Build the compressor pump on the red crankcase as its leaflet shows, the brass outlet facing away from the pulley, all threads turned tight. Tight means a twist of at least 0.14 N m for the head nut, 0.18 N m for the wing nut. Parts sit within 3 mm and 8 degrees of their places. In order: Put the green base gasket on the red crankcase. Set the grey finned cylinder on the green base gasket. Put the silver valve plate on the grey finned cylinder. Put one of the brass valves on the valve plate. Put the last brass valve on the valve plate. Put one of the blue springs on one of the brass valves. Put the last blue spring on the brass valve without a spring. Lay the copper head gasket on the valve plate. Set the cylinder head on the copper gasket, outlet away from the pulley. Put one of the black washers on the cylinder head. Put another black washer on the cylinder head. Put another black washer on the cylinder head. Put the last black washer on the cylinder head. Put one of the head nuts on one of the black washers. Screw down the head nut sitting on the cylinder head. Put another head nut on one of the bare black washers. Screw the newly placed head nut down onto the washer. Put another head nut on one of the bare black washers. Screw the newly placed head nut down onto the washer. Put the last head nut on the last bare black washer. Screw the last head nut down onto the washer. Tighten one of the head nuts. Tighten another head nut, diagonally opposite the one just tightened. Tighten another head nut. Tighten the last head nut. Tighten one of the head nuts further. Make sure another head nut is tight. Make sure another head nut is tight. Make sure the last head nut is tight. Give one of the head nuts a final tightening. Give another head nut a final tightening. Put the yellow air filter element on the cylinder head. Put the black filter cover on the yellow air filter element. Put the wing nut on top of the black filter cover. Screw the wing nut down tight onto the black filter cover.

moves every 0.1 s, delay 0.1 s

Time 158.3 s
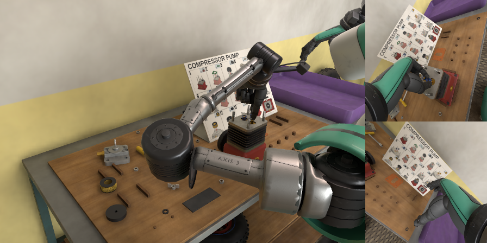C528 R620570503500600500423500563096t515488623i521606624m504606625r487607622l472604602e706572464 L554593448500600500495500400002t515466624i516443626m506455563r490458556l478458551e497573368

hold
L502502500
L502504500
L501506500
L501506500
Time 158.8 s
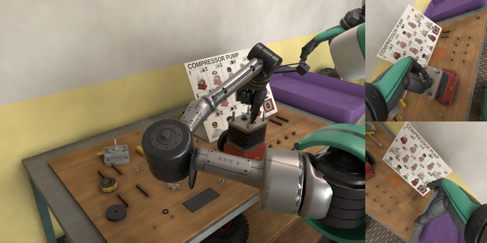C528 R620570503500600500423500563096t515488623i521606624m504606625r487607622l472604602e706572464 L554594448500600500495500400002t516466624i516443626m506455563r490457556l478458551e497573367

L502500500
hold
hold
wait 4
L502502500
L502504500
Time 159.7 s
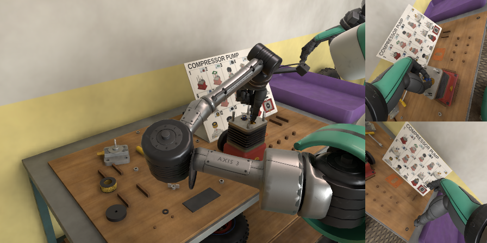C528 R620570503500600500423500563096t515488623i521606624m504606625r487607622l472604602e706572464 L554594448500600500495500400002t516466624i516443626m506455563r490457556l478458551e497573368

L501505500
L501505500
L502505500
L502505500
hold
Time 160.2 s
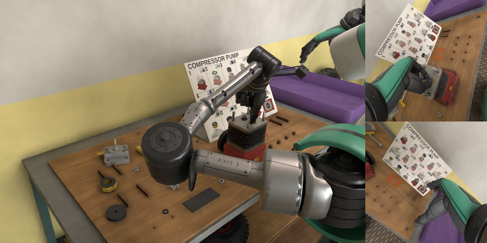C528 R620570503500600500423500563096t515488623i521606624m504606625r487607622l472604602e706572464 L554596448500600500495500400002t516466624i516443626m506455563r490457556l478458551e497574367

hold
hold
hold
Lt501492498i502509497
Lt500498499i500503499
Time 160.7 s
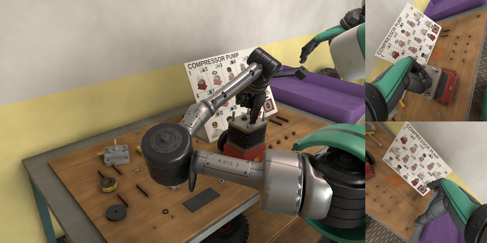C528 R620570503500600500423500563096t515488623i521606624m504606625r487607622l472604602e706572464 L554596448500600500495500400002t516466624i516443626m506455563r490457556l478458551e497575367

Lt500501500i500499500
Lt500501500i499499500
Lt500501500i500498500
Lt500502500i499498500
Lt500506500i499493500m500500502r500501502l500501501
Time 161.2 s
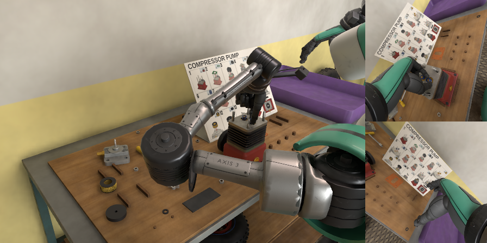C528 R620570503500600500423500563096t515488623i521606624m504606625r487607622l472604602e706572464 L554596448500600500495500400006t515469624i516440626m506455563r490457556l478458551e497575367

Lt500505500m500502504r500502504l501502503
Lt500502500m500501507r500502507l501502506
Lt500499500m500500505l500500504
Lm500500503l500501502
Li500501499m500500502r500500502l500500502
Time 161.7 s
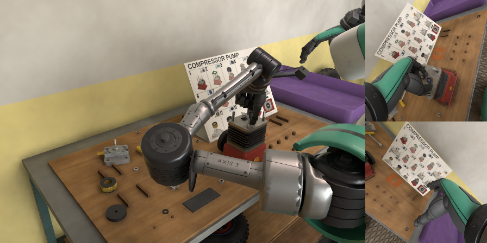C528 R620570503500600500423500563096t515488623i521606624m504606625r487607622l472604602e706572464 L554596448500600500495500400011t515472624i515434626m507456570r490460563l478460557e497575367

L502500500m500500502r500500502
L502496500m500500502r500500502
L502489500m500500502r500500502l500500501
L502480500m500500502
L502475500m500500502
L502477500l501501501
